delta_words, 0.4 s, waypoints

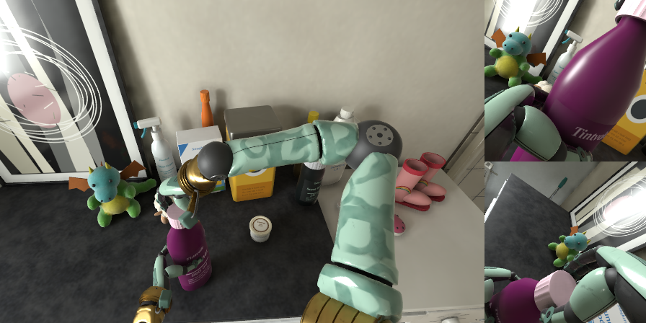R -127 414 304, 0 100 0, -87 0 50, 44, tips 13 10 105, 18 67 105, 4 66 105. L -127 565 303, 70 26 67, 69 -1 -72, 58, tips 13 -7 105, 17 -79 107, 3 -76 105. Camera 716, 0 67 74, 100 0 0

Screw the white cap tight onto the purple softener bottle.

R right 0 tipaway 0 close 20t502526495i499483497m500490498 L right 0 cw 1 close 15t501480498i500505501m500511499
